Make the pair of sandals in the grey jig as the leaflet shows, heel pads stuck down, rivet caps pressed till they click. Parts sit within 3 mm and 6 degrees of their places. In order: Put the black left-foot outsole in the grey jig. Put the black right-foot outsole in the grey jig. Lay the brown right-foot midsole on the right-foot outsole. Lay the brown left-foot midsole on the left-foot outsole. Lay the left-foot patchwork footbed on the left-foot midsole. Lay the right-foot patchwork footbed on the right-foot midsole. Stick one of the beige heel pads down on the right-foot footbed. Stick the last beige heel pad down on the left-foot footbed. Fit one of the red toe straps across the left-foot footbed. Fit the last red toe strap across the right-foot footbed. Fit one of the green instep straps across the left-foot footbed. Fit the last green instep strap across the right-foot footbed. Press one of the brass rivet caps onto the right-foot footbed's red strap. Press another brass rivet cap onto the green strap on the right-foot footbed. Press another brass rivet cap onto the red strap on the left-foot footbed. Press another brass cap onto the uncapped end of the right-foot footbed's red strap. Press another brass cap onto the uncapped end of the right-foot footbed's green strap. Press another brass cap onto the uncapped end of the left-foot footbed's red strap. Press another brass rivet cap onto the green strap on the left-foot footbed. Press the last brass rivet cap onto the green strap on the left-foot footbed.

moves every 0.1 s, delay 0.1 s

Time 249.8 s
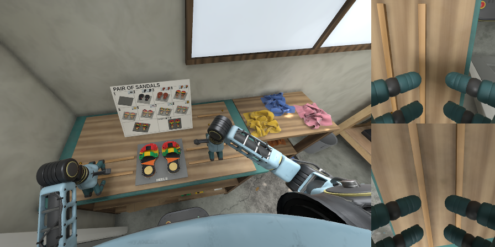C553 R536651321506599511491489599022t519481609i519519609m481519609r481482609e591606272 L409651288497598517518517403022t519519609i519481608m481481609r481519609e430618207 E490553

R569500487504493505500
R561501488504494505500
R546501491503495504500
R531502494502496503500
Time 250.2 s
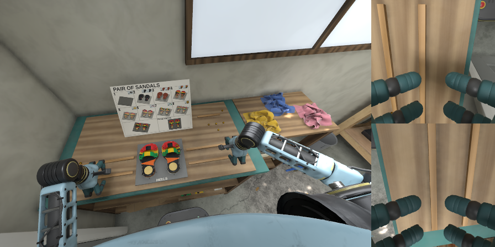C553 R559652318498599516484484597022t519481609i519519609m481519609r481482609e616584259 L408651288497598517518517403022t519519609i519481608m481481609r481519609e429618207 E490553

R517501496
hold
hold
hold
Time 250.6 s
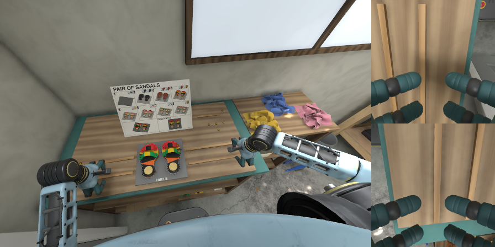C553 R563652317496598517482483597022t519481609i519519609m481519609r481482609e619577258 L409651288497598517518517403022t519519609i519481608m481481609r481519609e430618207 E490553

hold
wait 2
B500500496
B500500483
B500500465
